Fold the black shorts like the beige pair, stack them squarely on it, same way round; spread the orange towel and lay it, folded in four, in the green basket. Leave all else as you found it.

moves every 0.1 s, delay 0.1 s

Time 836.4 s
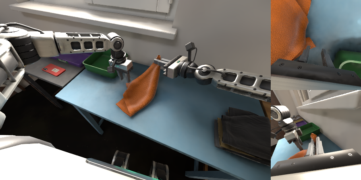C552 R524576354432522570571499570004e610543266 L486607349513599497416512552038e420537313 E514552

L503512499
L501508500
hold
L500503500500500500500
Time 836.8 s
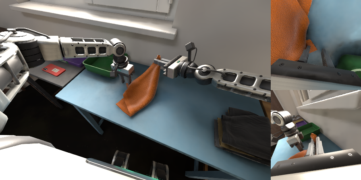C552 R524575354432522570571499570004e610543267 L487612349512599497415512552038e421539314 E514552

hold
L500503500500500500494
L501503500
L502503499500500499494
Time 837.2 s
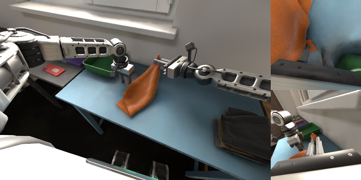C552 R524576354432522570571499570004e610543266 L487612349512599498415511552033e421539314 E514552

L503503498
L503503498499500499494e502498501
L504503497
L504503497500500499494
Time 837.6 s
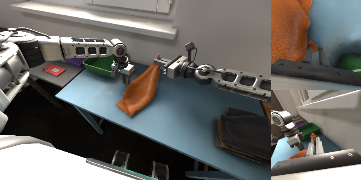C552 R524576354432522570571499570004e610543266 L488612349512599498415511552021e422539314 E514552

L504503497
L502503498499500500495
hold
L501503499500500500497
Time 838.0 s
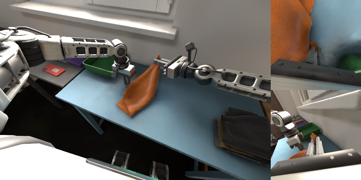C552 R524576354432522570571499570004e610544266 L489612348512599498415512552011e422538314 E514552

hold
L499503500500500500497
hold
hold
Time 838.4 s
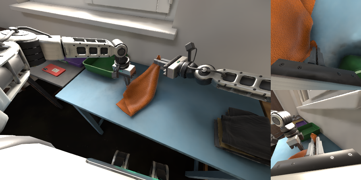C552 R524576354432522570571499570004e610544266 L489612348513599498415512552003e422538314 E514552

hold
R501500500 L499502500
R502499498499500500500 L499496499500502501500
R503498495 L499490499500503501500
R505496494499499500500 L500484499501504501500
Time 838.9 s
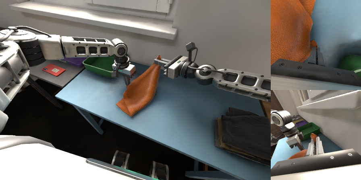C552 R524575353432522570571500570004e610543266 L489611347512599497416512553002e422538314 E514552

R506496493 L500481499501504500500
R506495493500499500500 L501480498501505500500
R505495492499499500500 L501480498500505500500
R506493493499498499500 L502480498501506501500
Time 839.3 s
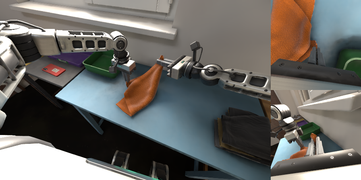C552 R527573351431523569571500571004e613541263 L489603347512599498420511559002e421535314 E514552

R507493493 L502481499501507500500
R509493493499498500500 L502481499502508500500
R508492493499497500500 L503480499502508499500
R509491493 L504480499502509498500
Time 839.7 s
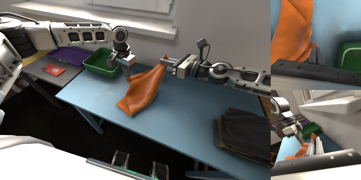C552 R531570347429525566568500573004e617539259 L490594346512599499427509568002e420531314 E514552

R509490493500498499500 L504480499502510498500e498490500
R510489493500497499500 L504481498503510498500e497490499
R511489493499497500500 L505481498503510498500e498490499
R511490492499497500500 L506481498503510498500
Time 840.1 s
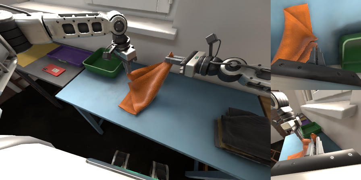C552 R534566345427525564566500575004e619537256 L492586346514599501436509577002e419528314 E514552

R511488492500497500500 L506480498503511498500
R511487492500497499500 L506480498503511498500
R511487492499496499500 L506480499503511498500
R511486493499496500500 L507481498503512498500
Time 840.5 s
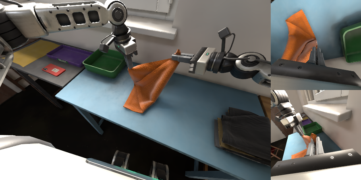C552 R539561341425526561563500577004e622536250 L494578345518598503449507586002e419524313 E514552

R512487492499497500500 L507481498503512498500
R511486492499497499500 L506480498503511498500
R511485492500497499500 L506479498503511498500
R510486493500497500500 L505480498503512498500
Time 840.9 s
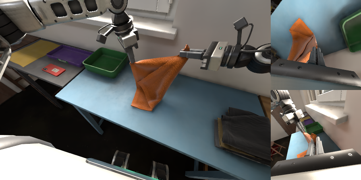C552 R544555338423528557560500580004e624535246 L497569344521598504465504594002e420522313 E514552

R510486493499497500500 L505479499503512498500
R508486492499496499500 L504478499503511497500
R508485492500496499500 L504478498502511497500e498491498
R508485492500496499500 L504479498501511496500
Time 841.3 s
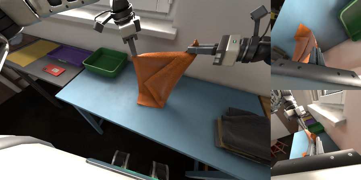C552 R548549335421529554556500583004e626533242 L499560343525597504481501598002e420519313 E514552

R507486492499496499500 L504478498500510495500
R506486492499496499500 L503479498499510495500
R506486491499496498500 L503479498499510495500
R506486491499496498500 L504479498499510495500
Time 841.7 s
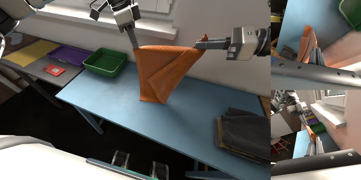C552 R551543331418530549552500586004e627531239 L501551342532595500497502600002e420517313 E514552

R505486491499496499500 L503479498499510495500
R504486490499496499500 L502480498500509495500
R504486490500497499500 L502481498500509495500
R504487490500497499500 L502481498499509496500
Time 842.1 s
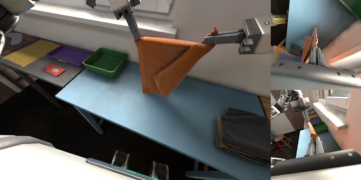C552 R553537327417533545547500588004e627529237 L502542341539592494511502599002e420516313 E514552

R504488491499497499500 L502482499499508496500
R504487491499497499500e500491496 L502483499500508496500
R503487491499497499500 L500484499500508497500e504493500
R503489492500497498500 L500484500500507497500
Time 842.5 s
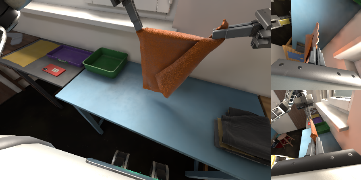C552 R554531323415534541544500590004e628526235 L504534341544589488524502597002e422515313 E514552

R503490492499497498500 L500485500500507497500
R503490493499497499500 L500486499500506497500
R503490493 L499487500500506498500
R503491493500498499500 L499488500500505498500
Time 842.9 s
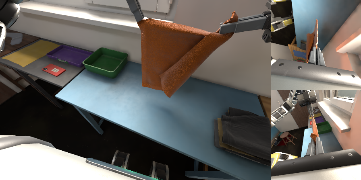C552 R555527320414535538540500592004e628524235 L504528340547586483533500594002e424513313 E514552

R503493494499498499500 L499490500500504498500
R503495497499498499500 L498494501500503499500
hold
R502500499
